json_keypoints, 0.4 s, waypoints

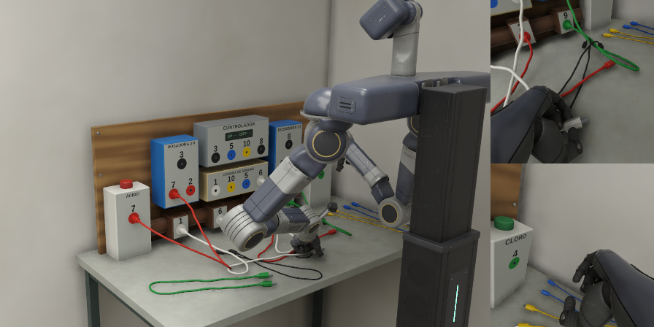R 511 -349 208, 40 -24 -88, 13 -94 31, 12, tips 17 28 106, 17 67 108, 6 43 74, -10 40 66, -21 39 59. L 357 -66 -3, -11 -48 -87, -97 23 0, 1, tips 18 -35 106, 19 -59 107, 7 -43 67, -10 -40 60, -21 -40 54. Base. Camera -866 1221 769, 75 -61 -26, -63 -78 1
{"right": {"points": [462.8, -320.5, 313.8, 508.7, -334.0, 202.5, 512.9, -364.5, 212.7], "thumb": [16.9, 27.7, 106.2], "index": [17.4, 66.7, 107.6], "middle": [6.1, 43.5, 73.9], "ring": [-9.8, 40.0, 66.0], "little": [-21.2, 39.2, 59.2]}, "left": {"points": [371.1, -9.3, 102.2, 347.2, -63.9, -2.5, 367.7, -68.8, -2.5], "thumb": [17.7, -35.3, 105.6], "index": [18.5, -59.2, 107.3], "middle": [6.7, -43.4, 66.7], "ring": [-9.6, -39.8, 60.1], "little": [-20.9, -39.9, 54.3]}, "base": [0.0, 0.0, 0.000]}

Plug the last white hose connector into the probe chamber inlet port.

{"right": {"points": [463.1, -320.2, 313.8, 508.9, -333.6, 202.5, 513.1, -364.3, 212.7], "thumb": [17.0, 27.7, 106.2], "index": [17.3, 66.5, 107.5], "middle": [6.1, 43.7, 73.9], "ring": [-9.9, 39.9, 65.9], "little": [-21.0, 39.2, 59.2]}, "left": {"points": [371.2, -9.0, 126.3, 347.9, -64.0, 21.7, 367.4, -68.6, 21.8], "thumb": [21.2, -59.5, 88.7], "index": [24.0, -33.9, 89.5], "middle": [6.7, -44.4, 62.6], "ring": [-9.6, -40.8, 56.6], "little": [-21.1, -40.8, 52.0]}, "base": [-0.1, 0.0, 0.000]}
